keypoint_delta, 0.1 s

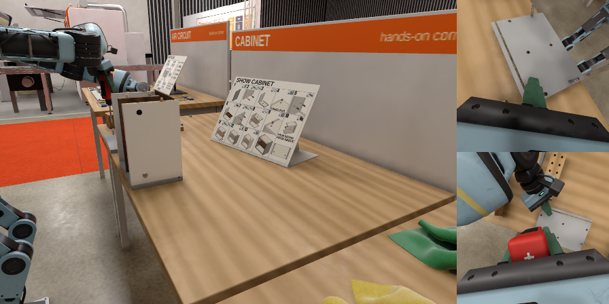R -502 163 1256, 18 94 29, 85 0 -52, 42. L -420 347 1267, -7 73 -67, -99 1 12, 0. Base. Camera 1139, 0 33 94, 100 -1 0

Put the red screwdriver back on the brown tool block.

R501493501509500495492500505 L500509499499502503499502503 B500500500
